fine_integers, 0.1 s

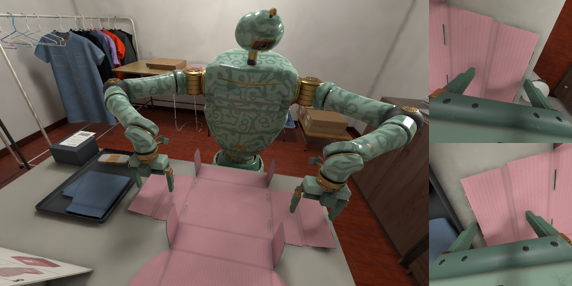R 531 -273 781, 0 5 -100, 0 100 5, 106. L 535 238 781, 0 -4 -100, -1 100 -4, 106. Base. Camera 967 -8 1266, -83 -13 -54, -17 98 4
53147,-27322,78093,64,31393,824,10554,53477,23810,78116,-87,31404,-693,10613,0,0,0

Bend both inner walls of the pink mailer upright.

53112,-26682,77207,80,31376,839,10554,53447,23121,77269,-81,31388,-702,10613,-1,-11,0
